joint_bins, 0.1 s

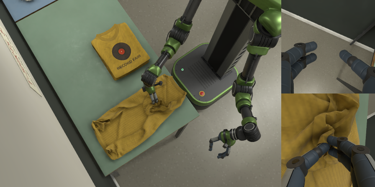R joints -22 32 67 -2 -100 -57, 631 75 849, 12 60 -79, 15 78 61, 0, tips 0 -6 147, 12 6 148, -12 6 148. L joints 47 22 107 58 -104 73, 566 543 1042, 65 21 -73, 31 -95 1, 39, tips 0 29 145, 12 -27 147, -12 -28 147. Torso joints 610. Base. Camera 987 468 2715, -16 -25 -96, -82 58 -1

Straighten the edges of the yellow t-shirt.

128 128 132 130 126 129 0 128 128 128 128 128 128 128 128 128 128 128 128 128 128 128 80 128 128 128 128 128 128 128 128 128 128 128 128 128
